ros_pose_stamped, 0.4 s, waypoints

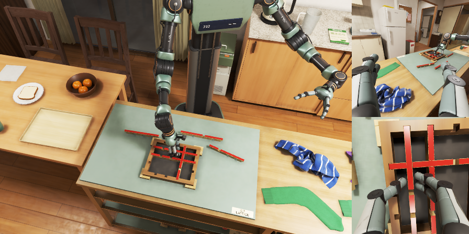R 590 -306 43, 17 24 -95, 91 -40 6, 17, tips 0 -17 145, 12 17 147, -12 18 146. L 591 347 282, 52 -85 -11, -85 -52 1, 126, tips 0 75 145, 12 -74 147, -12 -74 147. Base. Camera 1304 -434 1290, -60 10 -80, 17 99 0
right_pose: {position: {x: 0.5904, y: -0.3059, z: 0.0427}, orientation: {x: -0.826, y: -0.543, z: -0.141, w: 0.055}}
right_gripper: {position: 0.0169}
right_thumb: {thumb_x: 0.0000, thumb_y: -0.0167, thumb_z: 0.1452}
right_index: {index_x: 0.0115, index_y: 0.0169, index_z: 0.1469}
right_middle: {middle_x: -0.0115, middle_y: 0.0177, middle_z: 0.1463}
left_pose: {position: {x: 0.5908, y: 0.3470, z: 0.2823}, orientation: {x: 0.651, y: -0.362, z: 0.580, w: 0.329}}
left_gripper: {position: 0.1261}
left_thumb: {thumb_x: 0.0000, thumb_y: 0.0751, thumb_z: 0.1454}
left_index: {index_x: 0.0115, index_y: -0.0741, index_z: 0.1465}
left_middle: {middle_x: -0.0115, middle_y: -0.0741, middle_z: 0.1465}
base: {forward: 0.0000, left: 0.0000, turn_left: 0.000}

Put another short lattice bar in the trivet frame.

right_pose: {position: {x: 0.5904, y: -0.3051, z: 0.1015}, orientation: {x: -0.826, y: -0.543, z: -0.141, w: 0.055}}
right_gripper: {position: 0.0175}
right_thumb: {thumb_x: 0.0000, thumb_y: -0.0173, thumb_z: 0.1452}
right_index: {index_x: 0.0115, index_y: 0.0164, index_z: 0.1470}
right_middle: {middle_x: -0.0115, middle_y: 0.0167, middle_z: 0.1463}
left_pose: {position: {x: 0.5904, y: 0.3470, z: 0.2824}, orientation: {x: 0.651, y: -0.363, z: 0.580, w: 0.328}}
base: {forward: -0.0002, left: 0.0003, turn_left: 0.000}
